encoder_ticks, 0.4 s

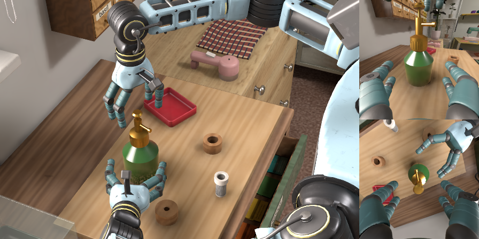R joints 98 22 -93 73 -83 92 165, 552 -98 223, 0 0 -100, 42 91 0, 82, tips 19 -48 131, 19 50 131, -19 50 131, -19 -50 131. L joints 65 35 -106 83 -142 -25 -62, 526 -36 91, 33 -93 -15, -94 -34 0, 101, tips 19 59 131, 19 -59 132, -19 -59 132, -19 59 132. Torso joints 768. Camera 22 765 1073, 33 -67 -66, -91 -42 -2
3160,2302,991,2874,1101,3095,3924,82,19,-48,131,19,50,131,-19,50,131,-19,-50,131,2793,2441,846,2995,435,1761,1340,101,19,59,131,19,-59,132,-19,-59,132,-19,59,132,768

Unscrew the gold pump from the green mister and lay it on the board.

3093,2306,958,2887,1057,3020,3941,60,19,-40,131,19,41,131,-19,40,131,-19,-41,131,2768,2309,856,2857,445,1761,1345,102,19,60,131,19,-59,131,-19,-59,131,-19,59,131,768
